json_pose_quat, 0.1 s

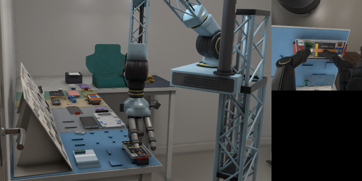R 171 525 856, -3 4 -100, -75 66 5, 37, tips 0 -31 176, 30 124 157, 0 29 179, -30 122 159. Base. Camera -504 1652 1336, 50 -84 -21, -85 -52 3
{"arm": {"position": [0.171, 0.525, 0.856], "rotation": [0.006, 0.414, -0.910, -0.024], "gripper": 0.037, "thumb": [0.000, -0.031, 0.176], "index": [0.030, 0.124, 0.157], "middle": [0.000, 0.029, 0.179], "ring": [-0.030, 0.122, 0.159]}, "base": [0.000, 0.000, 0.000]}

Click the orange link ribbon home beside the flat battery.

{"arm": {"position": [0.170, 0.525, 0.858], "rotation": [0.007, 0.414, -0.910, -0.025], "gripper": 0.036, "thumb": [0.000, -0.032, 0.176], "middle": [0.000, 0.028, 0.178], "ring": [-0.030, 0.125, 0.156]}}
